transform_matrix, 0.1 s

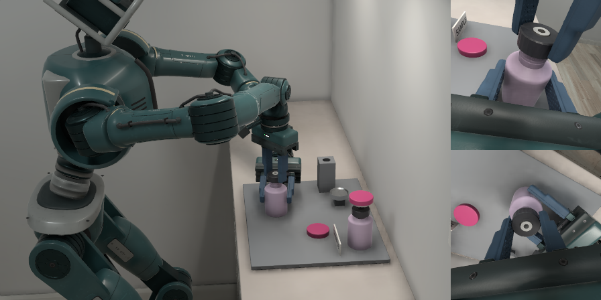R 441 -105 117, 0 0 -100, -65 76 0, 37. L 441 -108 56, -13 -96 -26, -99 13 0, 53. Base. Camera 362 -1681 928, -2 90 -43, 100 0 -4
right matrix: -0.763 -0.646 -0.001 0.441 -0.646 0.763 0.002 -0.105 -0.001 0.002 -1.000 0.117; gripper: 0.037
left matrix: -0.031 -0.991 -0.129 0.441 -0.259 0.132 -0.957 -0.108 0.965 0.004 -0.261 0.056; gripper: 0.053
base: 0.000 0.000 0.000

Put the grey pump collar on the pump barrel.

right matrix: -0.763 -0.646 -0.001 0.441 -0.646 0.763 0.002 -0.105 -0.001 0.002 -1.000 0.114; gripper: 0.001
left gripper: 0.044
